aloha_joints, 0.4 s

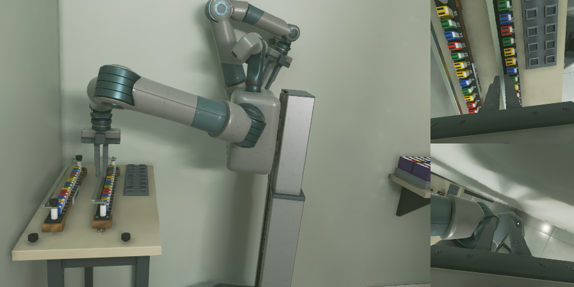R joints 155 -8 16 132 9 92 77, -7 -304 416, 33 -6 -94, -83 -50 -26, 30. L joints 111 36 -116 109 -77 73 -7, 573 181 86, 0 0 -100, -96 -27 0, 11. Torso joints 686. Base. Camera 106 1353 545, 5 -97 -25, -99 -8 9
[1.942, 0.624, -2.019, 1.899, -1.352, 1.271, -0.119, 0.09, 2.706, -0.137, 0.275, 2.302, 0.149, 1.602, 1.350, 0.24, 0.686, 0.000, 0.000, 0.000]

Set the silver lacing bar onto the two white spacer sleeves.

[1.936, 0.627, -2.021, 1.898, -1.359, 1.267, -0.121, 0.00, 2.707, -0.137, 0.275, 2.302, 0.149, 1.602, 1.350, 0.24, 0.686, 0.000, 0.000, 0.000]
